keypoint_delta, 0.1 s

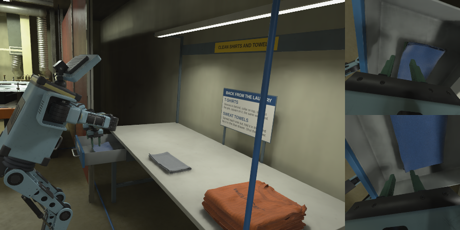R -558 625 1751, 4 100 4, 88 -5 46, 40. L -661 622 1940, 5 100 3, 89 -6 46, 40. Base. Camera 1404, 1 20 98, 100 -6 0

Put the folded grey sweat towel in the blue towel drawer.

R508470500496500498503500503 L506470500503500502496500496 B500500500
